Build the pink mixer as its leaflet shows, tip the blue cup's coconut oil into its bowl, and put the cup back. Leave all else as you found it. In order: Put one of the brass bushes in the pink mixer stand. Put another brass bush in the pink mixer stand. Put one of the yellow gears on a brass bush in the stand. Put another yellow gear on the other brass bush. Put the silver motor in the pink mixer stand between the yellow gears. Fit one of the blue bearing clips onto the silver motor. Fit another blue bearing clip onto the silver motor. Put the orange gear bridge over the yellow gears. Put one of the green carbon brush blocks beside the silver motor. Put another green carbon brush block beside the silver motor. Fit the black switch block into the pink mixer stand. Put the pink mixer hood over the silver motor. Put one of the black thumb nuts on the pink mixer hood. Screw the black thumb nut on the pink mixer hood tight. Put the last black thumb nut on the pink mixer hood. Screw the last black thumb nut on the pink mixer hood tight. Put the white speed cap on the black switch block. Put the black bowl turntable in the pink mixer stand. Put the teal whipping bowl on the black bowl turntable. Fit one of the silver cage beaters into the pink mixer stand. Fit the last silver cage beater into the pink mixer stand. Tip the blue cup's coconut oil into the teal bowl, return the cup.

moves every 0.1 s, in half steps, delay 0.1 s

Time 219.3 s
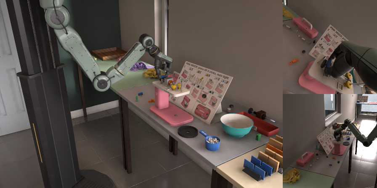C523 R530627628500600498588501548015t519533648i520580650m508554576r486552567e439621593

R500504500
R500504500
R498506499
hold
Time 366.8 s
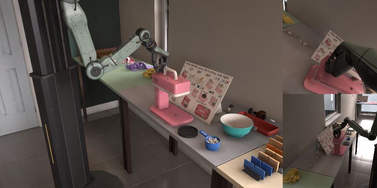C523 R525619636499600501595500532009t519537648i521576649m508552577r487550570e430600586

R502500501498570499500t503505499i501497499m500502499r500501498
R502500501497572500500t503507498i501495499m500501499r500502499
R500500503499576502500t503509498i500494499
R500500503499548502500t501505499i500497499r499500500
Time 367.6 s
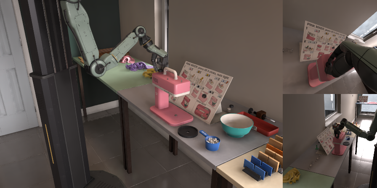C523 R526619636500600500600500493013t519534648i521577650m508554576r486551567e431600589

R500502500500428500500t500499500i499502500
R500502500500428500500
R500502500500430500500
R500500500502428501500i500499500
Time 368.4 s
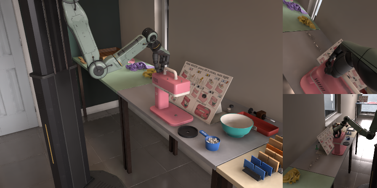C523 R525619636501600500550500586015t519532648i521579650m508553578r487550570e441598585

R500500500500414503500t501510498i501491498m500499509r500499507
R501500498502432501500t500501500i499500500m500499508r500499506
R500498500502468501500t500499500i499501500r500500502
Rt501512497i502489497m500500499r500500499
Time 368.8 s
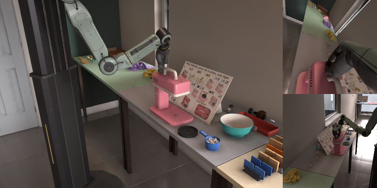C523 R526619636501600501499499600012t520535648i521578649m508552589r487548579e453594587

Rt502526492i504475492m500499496r500500496
R498500499499500502500t504536486i506467486
Rt504532488i505470488m500500496r500500496
R500500500500520500500t503527491i504475491m500500496r500500497
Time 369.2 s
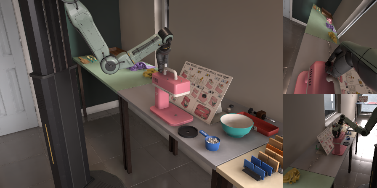C523 R526619636500600500498500600007t519538648i522575649m508551586r487548576e454594587

R497500500500556500500t504522493i499479492m500500496r500500497
R496500499500580500500t509516495i494485494m500500496r500501497
R498500499498584499500t508512497i499490497m500500496r500501497
R500500500498580499500t505506499i500495499m500500496r500501497
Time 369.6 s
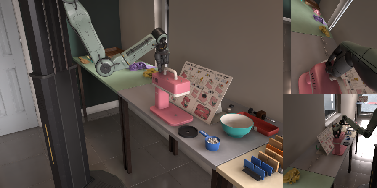C523 R525619636500600500541500591007t518537648i521576649m508552581r487549572e441598585

R500502500500574500500t503504499i500497499m500501497r500501497
R499500502501572498500t502503500i500498500r500501498
R499500502500572497500t501502500i500499500m500502501r500501500
R499500502498570499500t501505499i500496499m500501502r500500502
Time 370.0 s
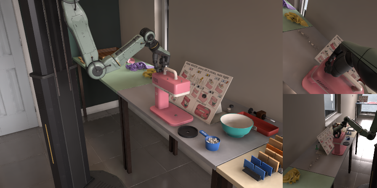C523 R526619636499600500584500554010t521536649i521577650m508553577r487550568e432600585

R499502502498570499500t501504499i500497499m500501501r500500501
R500502503498570499500t501504499m500500501r500500501
R500500503500570500500m500500502r500500502
R502500501500574500500t501506499i500496500
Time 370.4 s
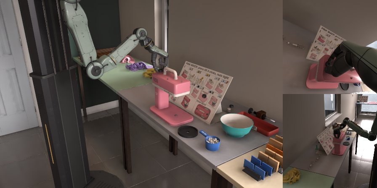C523 R525619636500600501600500503011t520536649i521577649m508553579r487550570e431600589

R502502501497578500500t502507498i501495499m500500501r500500501
R500500503497538500500t501503499i500497499m500500499r500500499
R500500503497472500500t500499500i500501500
R501500498500434500500i500501500
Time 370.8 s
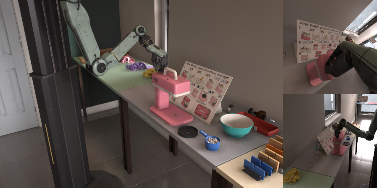C523 R525619636500600500595500469010t519536648i521576650m508553580r487550571e434599592

R500500497500426500500t501499500
R498500499500428500500t500499500i500501500
R500500500501428498500t500498500i500502500
R502502501503430500500
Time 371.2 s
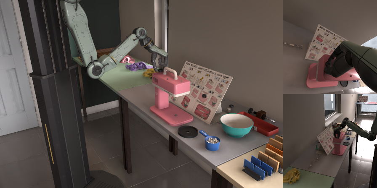C523 R525619636500600499595500530013t520534649i521578650m508553579r487550571e431600586

R500500500502430501500t500498500m500500502r500499502
R500498497500430500500m500498504r500499505
R500500497502428501500t499499500i499501500m500498505r500499506
R500500500502426501500m500499505r500499506
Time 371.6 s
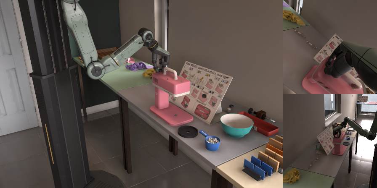C523 R525619636500600499571500571015t520532649i521580650m509552582r487549574e436599585

R502500501502422501500t500501500m499501507r500499505
R502500501502418501500t500501500i500499500
R501500498499416502500t501512497i502489497m500501502r500500499
R500500497499466502500t500502500i500498500m500501501r500501500
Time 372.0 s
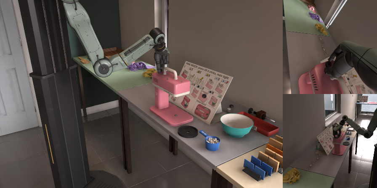C523 R526619636501600500518500598015t520533649i520580650m508552589r487548580e450595586

R500500500500538503500t500504499i500497499
R497498500502576501500t500516495i502484495m500500498r500500498
R494498501500582500500t503530489i505471489m500500496r500500496
R497498500500580500500t505531488i506470488
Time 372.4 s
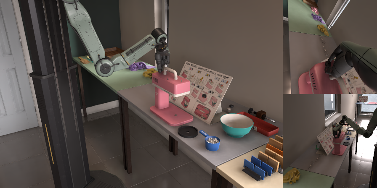C523 R526619636500600500544500590008t518537647i521576649m508553588r487549578e440598585

R499498502500574500500t506529489m500500496r500500497
R498498503498570499500t507527491i500474490m500500496r500500497
R495498503498570499500t513520494i488483493m500500496r500500497
R496496505500572497500t517513497i488488495m500500496r500501497
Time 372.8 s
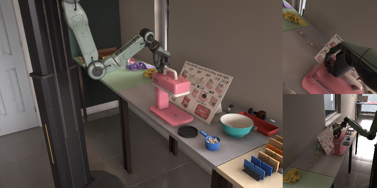C523 R526619636499600500585501552003t510540646i531572649m508553583r487549573e432600585

R500500500498572499500t515510498i496491497m500500496r500501497
R502500501500570500500t508507498i500495498r500501497
R500500503500570500500t502505499i500497499m500500497r500501497
R499500504497574500500t499503499i500499499m500501498
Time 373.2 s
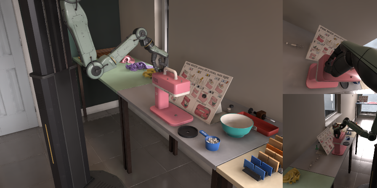C523 R525619635500600501600500500009t523536648i521576649m508553578r487550570e431600589

R501500506497574500500t499503500i500499500m500501500r500501500
R502500504498524499500t501501500i500499500m500500501r500500501
R502500501499460502500t502500500i500499500
R500500497499430502500t502500500
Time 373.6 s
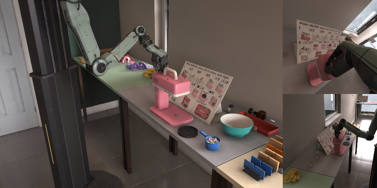C523 R526619636500600500596500471011t521535649i521577650m508553577r487551569e433599592

R500498497500426500500t501499500i500500499
R498500499500428500500i500501500
R502500501503430500500t500498500i500501500
R502502501503428500500i500501500
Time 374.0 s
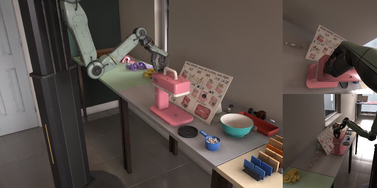C523 R525619636500600499597500526013t523534649i521578649m508553578r487551569e431600586

R500500500500428500500t500498500m500500502r500499501
R498500499500430500500t499499500i500501500m500501504r500498505
R498500499502430501500t498499500i500502501m500500505r500499506
R500500500502424501500t497499500m500500505r500499507
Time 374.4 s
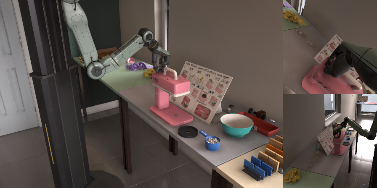C523 R525619636500600499569500572015t522532649i521579649m508553580r487549572e436599585

R503500500502420501500t498501500m500499508r500500506
R503500500500416503500t499503500i500497500
R500498500500422503500t500508498i501492498m500500503r500500501
R500498500502480501500t501519495i503480494m500500497r500500497
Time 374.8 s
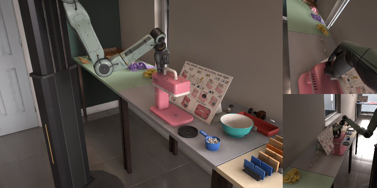C523 R526619636501600500515500599013t520534649i521579650m508552589r487549579e451595586

R500500500499548502500t502524492i504477492
R497498500499578502500i503479493m500500496r500500496
R496498499501582498500m500500496r500500497
R498498499501578498500t505520494i502482494m500500496r500500497
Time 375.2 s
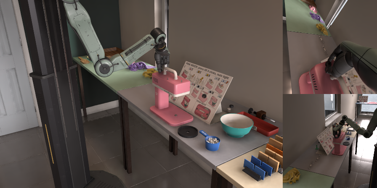C523 R525619636499600500547501588008t517537648i522575649m508553584r487549575e439599585

R500498500500572500500t506517495i502484495m500500496r500500497
R500498500498570499500t506514496i502486496m500500496r500501497
R500498500498570499500t505512497i501489497m500500496r500501497
R499498502498572499500t503510498i500492498m500500497r500501497
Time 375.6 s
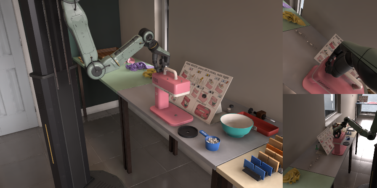C523 R526619636499600500587500550009t519537648i522576649m508553579r487549571e431600585

R500498503498572499500t503508498i500493498m500501498r500501497
R500500503498570499500t503507498i500494498m500501498
R502500501500570500500t503505499i501496499m500501499r499501498
R502498501499576502500t503506499i500496499
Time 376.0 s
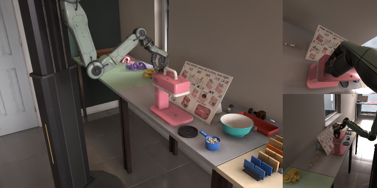C523 R525619636500600501600500497010t519536648i521576649m508554576r487551568e432600589

R500498503497574500500t503509498i501493498r500501500
R500498503497546500500t503511497i501492498
hold
hold
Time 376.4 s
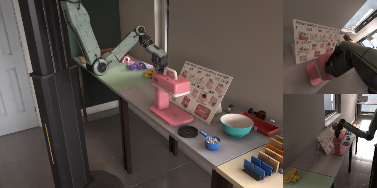C523 R525619636500600500590500456010t520536648i521576649m508554576r486552568e436598595

R500498500500500500500t503510498
hold
Rt502509498i501493498
R502498501500494500500t502507499i501495499
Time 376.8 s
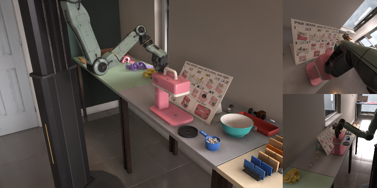C523 R525619636500600500590500456010t520536648i521576649m508554576r486552568e436598595

R502500501500466500500t501502500i500498500
R502500501500436500500t501500500i500501500
R500500500500426500500t500500499
R500500497500428500500t500499500i500501500
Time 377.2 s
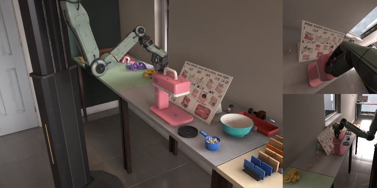C523 R525619636500600500599500488012t521534649i521577650m508554576r486552568e432600590

R500500497500428500500t499499500i500501500
R500500500502428501500t499498500i500502500
R500502500502430501500i500501500
R500502497503430500500m500499502r500499502
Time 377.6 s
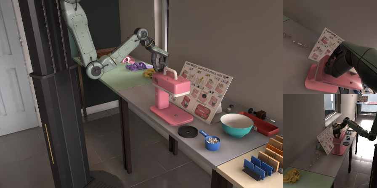C523 R526619636500600499591501542014t520533649i521579650m508554576r486552568e432600586

R500502497503430500500t500499500i500501500m500499507r500498506
R500500500502428501500m500498509r500499506
R500500500499424502500i500502500m500499508r500499507
R500502500499420502500t500502500i500499500m499500508r500499507
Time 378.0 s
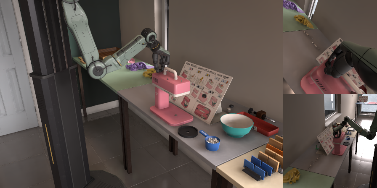C523 R526619636501600500555500583015t520532648i521580650m509552584r487550574e440598585

R500502500500416503500t500501500i499500500m499501505
R501500498500430503500t501511498i501490498m500501501r500499501
R500498497500496503500t500501500i499500500m500501501r500500501
R498500499500558503500t500501500i499500500
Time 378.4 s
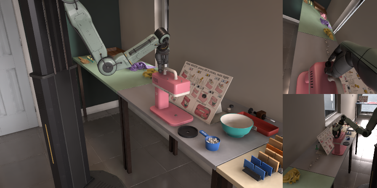C523 R526619636501600500508500600010t521536648i521577649m508552589r487549579e450595586

R496500499500580500500t500513497i501489497m500500498r500500498
R494500501500582500500t502525492i504476492m500500496r500500496
R499500502500578500500t504528490i505474490
R500500503500572500500t505524492i504477492m500500496r500500497
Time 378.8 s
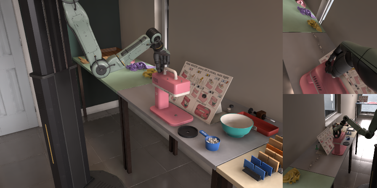C523 R525619636499600500562501579008t517538648i521576649m508553586r487549577e436599585

R499500502500572497500t506520494i503481494m500500496r500500497
R499498502500572497500t506517495i501485496m500500496r500500497
R499500502498570499500t506513496i500489497m500500496r500501497
R500500503500570500500t506509498i500492498m500500496r500501497
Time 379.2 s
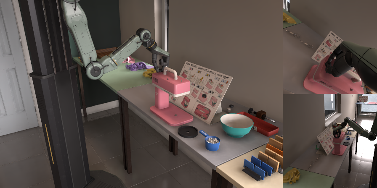C523 R525619636500600500594500535008t517537648i522576649m508553582r487549573e430600586

R502500501500570500500t505506499i500495499r500501497
R502500501497574500500t504505499i500497499m500500497r500501497
R500500503497578500500t503504499i500499499m500501499r500501498
R500500503498560499500t501502500i500499500r500501500
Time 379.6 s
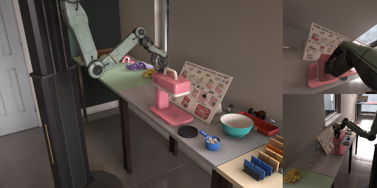C523 R525619636500600500598500480010t519536648i521576650m508553577r487550569e434599592

R503500502500498500500t500501500i500499500m500500501r500500501
R502500501499444502500t500499500i500499500r500499501
R500500497499428502500i500500499
R498500496500428500500t499499500i500501500
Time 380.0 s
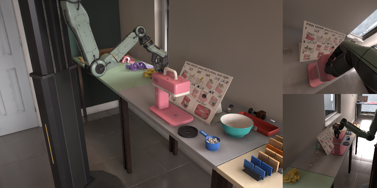C523 R526619636500600500600500491012t520534649i521577650m508553578r487550570e432600589

R500500497501428498500
R502500501501428498500t500498500i500503500
R500502503500430500500i500502500
R500500500502430501500i500501500
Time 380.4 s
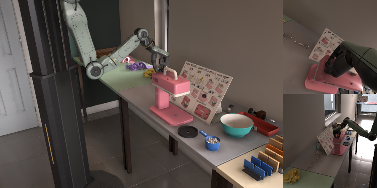C523 R526619636500600499590500544014t519533649i521579649m508553578r487550570e432600585

R500500497502430501500t500498500m500499504r500499503
R501500498502428501500t500499500i499500500m500499507r500499506
R500500500502424501500i499501500m500500507r500499507
R500500500499420502500t500503500i500499500m500500508r500499507
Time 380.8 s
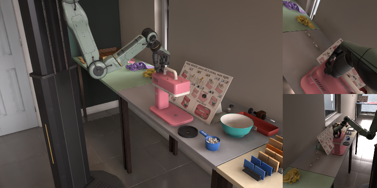C523 R525619636501600500553500585016t519531649i520580650m508552583r487549574e441598585

R500500500499414502500r500500504
R501500498500440503500t501514497i502487497m500500501r500501500
R501500498500510503500t500501500i500500501m499501501r500500501
R500500500500566503500t500503499i500499500
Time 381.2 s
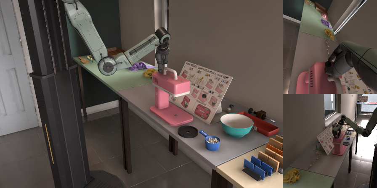C523 R526619636500600500516500599010t520536648i521577649m508552588r487549578e449595586

R496498499500580500500t501513496i501489497m500500498r500500498
R496500502501580498500t502523493i503479493m500500496
R499500502501576498500t503519495i503482494r500500496
R500500503500574500500t504518495m500500496r500500497
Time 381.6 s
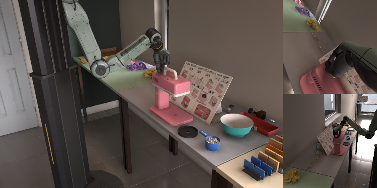C523 R525619636500600500564500577008t518538647i521576649m508553586r487549577e436599585

R500500503498572499500t504516496i502486496m500500496r500500497
R499498502498570499500t504513497i501489497m500500496r500500497
R499500502498570499500t504511497i501491498m500500496r500501497
R500500503498572499500t503508498i501493498m500500496r500501497
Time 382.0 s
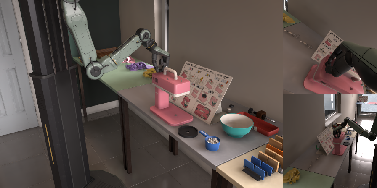C523 R525619636499600500595500532008t518538648i521576649m508553582r487549573e430600586

R502500501500572500500t503505499i501495499r500501497
R503500502500574500500t502503499i500497499m500501497r500501497
R502500504497578500500i500499500m500501500r500501499
R500500503497548500500t501502500
